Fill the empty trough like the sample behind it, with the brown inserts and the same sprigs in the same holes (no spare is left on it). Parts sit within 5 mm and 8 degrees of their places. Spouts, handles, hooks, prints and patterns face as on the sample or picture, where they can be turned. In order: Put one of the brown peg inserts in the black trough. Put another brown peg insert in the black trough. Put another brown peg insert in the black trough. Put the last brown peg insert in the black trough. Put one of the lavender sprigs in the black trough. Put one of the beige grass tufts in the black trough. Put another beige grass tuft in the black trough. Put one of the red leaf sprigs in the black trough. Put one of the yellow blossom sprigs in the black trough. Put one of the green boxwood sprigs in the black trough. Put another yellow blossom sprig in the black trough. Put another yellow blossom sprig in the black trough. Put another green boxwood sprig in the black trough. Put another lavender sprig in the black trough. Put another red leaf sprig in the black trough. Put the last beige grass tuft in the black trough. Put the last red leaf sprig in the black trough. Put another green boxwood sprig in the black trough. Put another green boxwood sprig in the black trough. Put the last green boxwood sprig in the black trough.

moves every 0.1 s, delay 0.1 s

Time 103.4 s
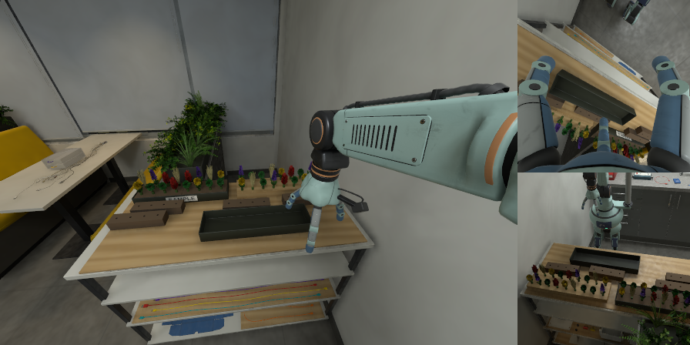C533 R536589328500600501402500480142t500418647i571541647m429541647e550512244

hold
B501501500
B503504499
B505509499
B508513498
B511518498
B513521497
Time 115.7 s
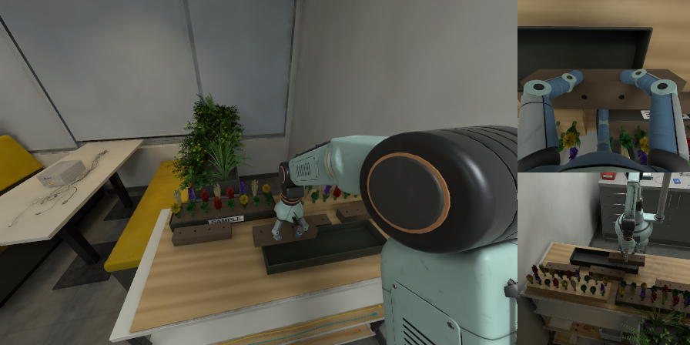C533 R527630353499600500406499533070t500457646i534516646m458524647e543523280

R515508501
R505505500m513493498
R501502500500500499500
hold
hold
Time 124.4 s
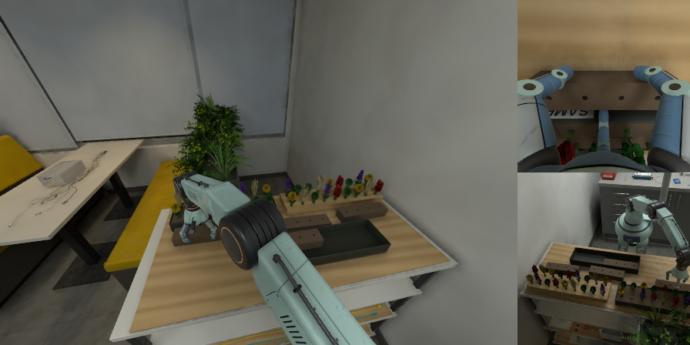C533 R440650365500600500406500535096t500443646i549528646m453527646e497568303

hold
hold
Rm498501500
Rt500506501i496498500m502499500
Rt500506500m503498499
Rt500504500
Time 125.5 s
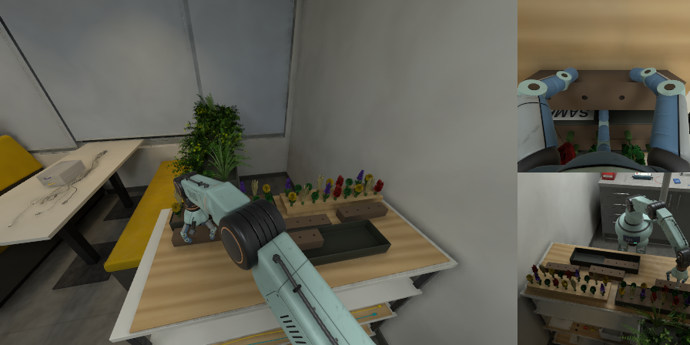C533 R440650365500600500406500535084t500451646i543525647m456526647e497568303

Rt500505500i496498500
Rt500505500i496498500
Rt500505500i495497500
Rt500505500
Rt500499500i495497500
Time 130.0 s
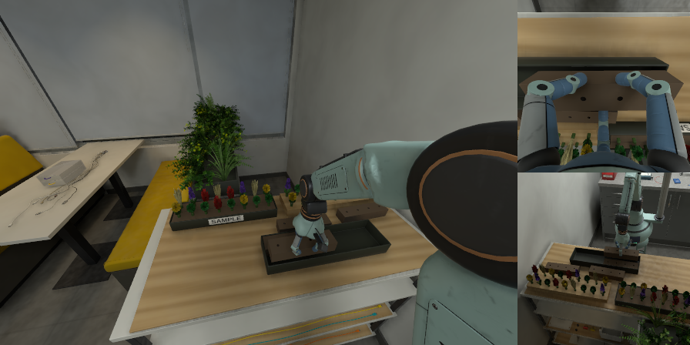C533 R538633340500600500406500533063t500464645i528512645m455525647e547518271

R499503500
R498507500500501501500
R498508500
R498506499
R497503498
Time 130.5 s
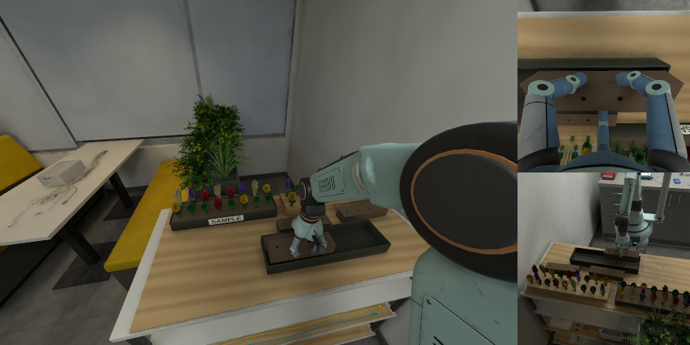C533 R538636340499600500406499534063t500464646i528512645m455525647e546519272

R496502497
R497501497i490501498
R499502499
R500504500
R500506500
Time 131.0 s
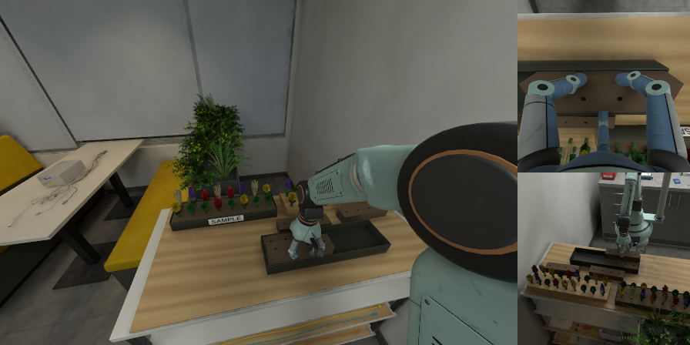C533 R536637339499600500406499534063t500464646i528513646m454525647e546519272

hold
hold
hold
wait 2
R500506500
R501512500i491500497
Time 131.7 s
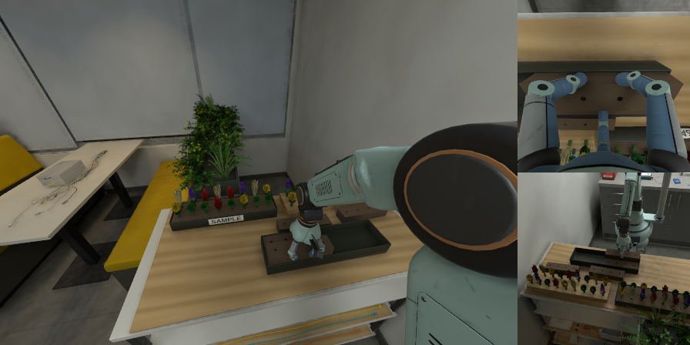C533 R536638339499600500406499534063t500464646i527513646m454525647e546519273

R501514500i492499498
R500512501i494499498m509495499
R500507500t500501500i498500500m503499500
Rt500499500i501501500m499501500
Rt500497500i503502500m497502500
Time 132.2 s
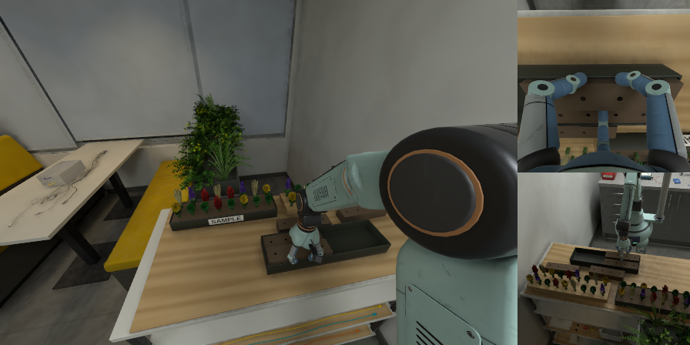C533 R537645339499600500406499534063t500464646i528512645m454525647e545521277

Rt500494500i504503500m496502500
Rt500485501i518513501m491506500
Ri516512501m495504500
Rm500501500
Ri504504500m506497500
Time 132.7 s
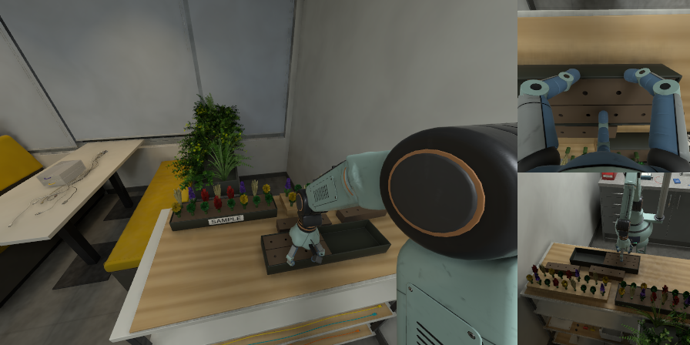C533 R537644339499600500406499534090t500450647i541522647m446530647e545521277

Rm508496500
hold
hold
hold
R500492500
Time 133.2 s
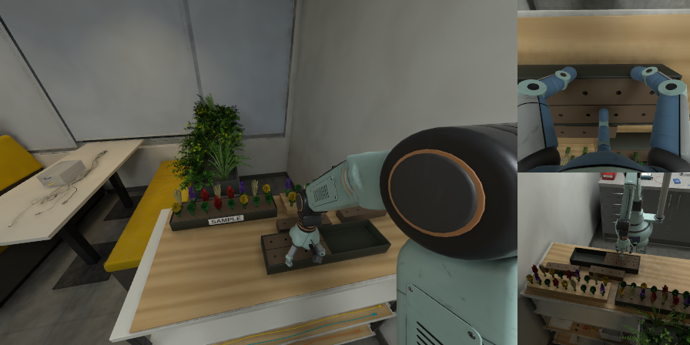C533 R537644339499600500406499534089t500448647i545526647m454527647e545521277

R500483500
R500476500
R500473500
R500478500
R500485500
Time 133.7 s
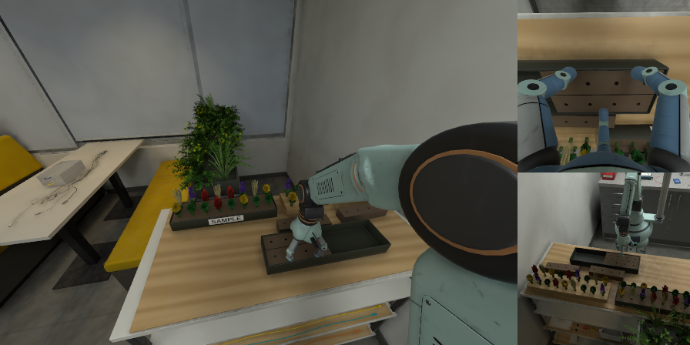C533 R537635339499600500406499534089t500448647i545526647m454527647e546518271

R500493500
hold
R500500500
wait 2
B500497500
B500492500
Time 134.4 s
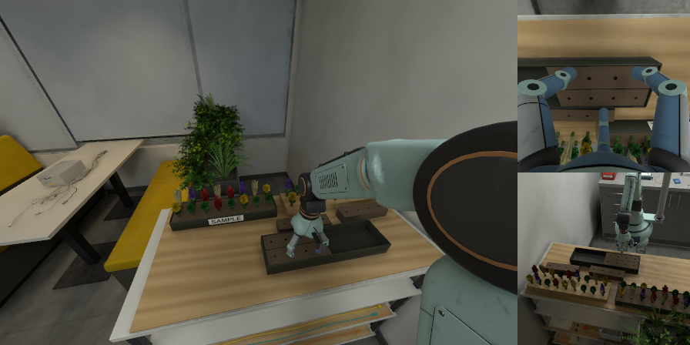C533 R537631339499600500406499534089t500448647i545526647m454527647e547518269

B500487500
B501482500
B501478500
B501474500
B501470500
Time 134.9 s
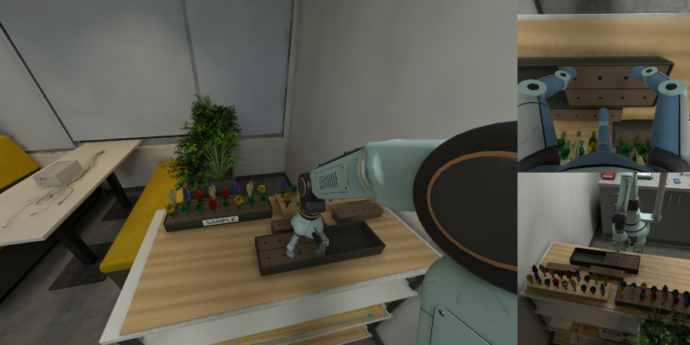C533 R537631339500600500406499534089t500448647i545526647m454527647e547518269

B501467499
B501465499
B501464500
B501464500
B501464500
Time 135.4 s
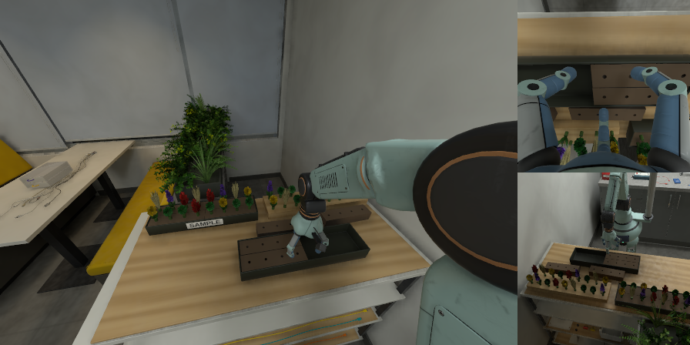C533 R537631339499600500406499534089t500448647i545526647m454527647e547518269

B501465500
B501467500
B501470499
B501473499
B500476500
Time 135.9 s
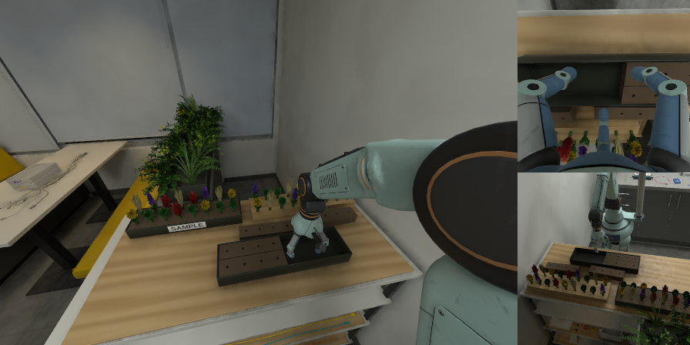C533 R537631339499600500406499534089t500448647i545526647m454527647e546518269

B500480500
B500485500
B501491500
hold
hold
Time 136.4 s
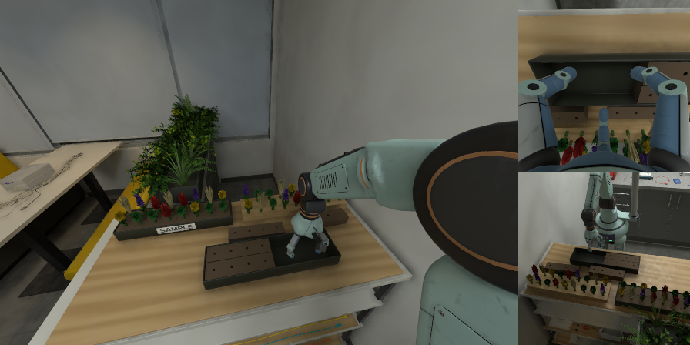C533 R536631339499600500406499534089t500448647i545526647m454527647e546518269

hold
hold
hold
hold
hold
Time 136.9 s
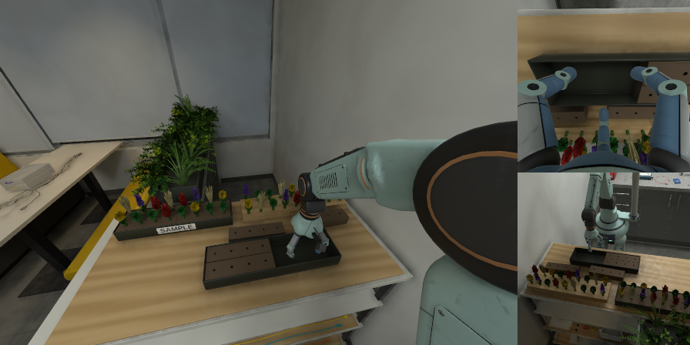C533 R537631339499600500406499534089t500448647i545526647m454527647e546518269

R493501505t500499500i501501500m499500500
R484503512
R474505520t500499500
R465507526t500499500
R460507530500501500500
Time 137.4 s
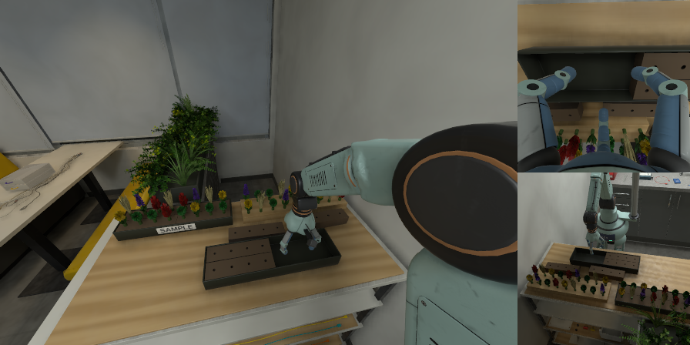C533 R530632344500600500406500534090t500447647i546526647m454526647e544520274

R459507530
R459508531
R460508530
R464507527501501500500
R469505523
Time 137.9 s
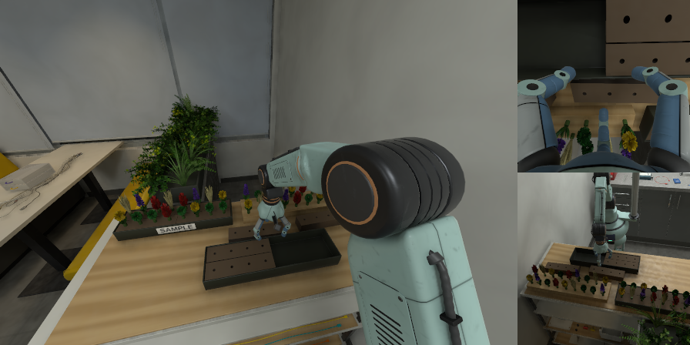C533 R508636360500600499406500535091t500446647i546526647m454526647e534530290

R478504516
R487502510
R494501505
hold
hold
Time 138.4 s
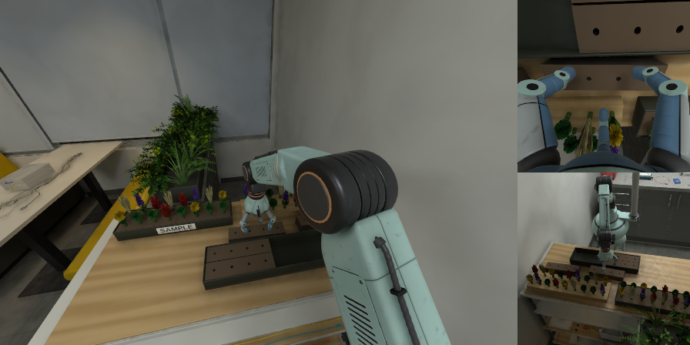C533 R497638368500600500407500536091t500446647i546526647m454526647e529537297

hold
hold
R497500493t500499500i501501500m499501500
R492499485
R486498475500499500500
R482498467
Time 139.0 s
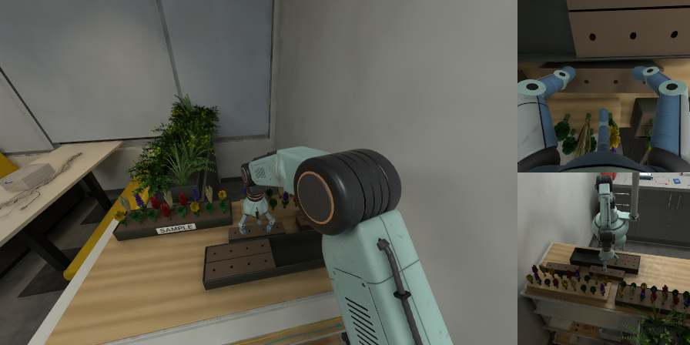C533 R496638365500600500407500536092t500446647i547527647m453527647e528536295

R480498462i501500500
R479498461499499500500
R481499465
R485499472
R490499481500499500500
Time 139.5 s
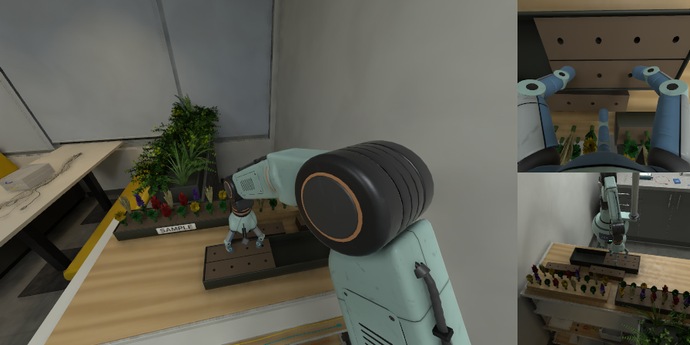C533 R485637346500600500406500534093t500446647i547527647m453527647e527529284

R494499487
R497500494
hold
hold
hold
